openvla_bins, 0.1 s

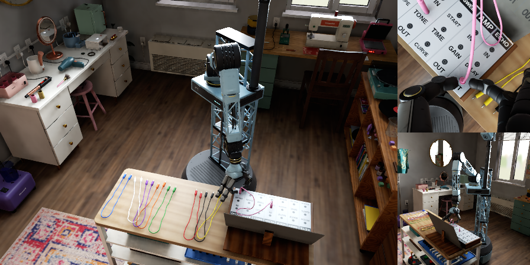R 223 322 1723, 15 94 31, -88 27 -39, 20, tips 0 -23 158, 30 124 157, 0 20 160, -30 121 161. Base. Camera 1410, 0 -77 -63

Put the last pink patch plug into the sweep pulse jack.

128 127 128 143 123 136 34 128 128 128 128 128 128 128 128 128 128 128 128 128 128 128
